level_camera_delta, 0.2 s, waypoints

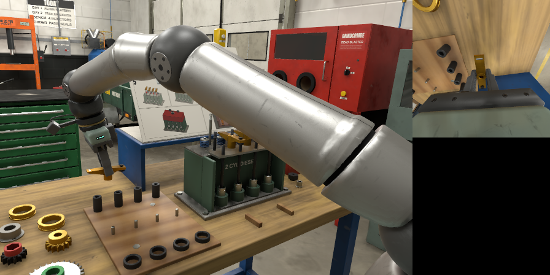R -249 297 755, 19 97 14, -52 -2 86, 21. Base. Camera 366, 1 26 97, 100 -4 0

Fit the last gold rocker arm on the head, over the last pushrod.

R528467466498529504479 B500500500
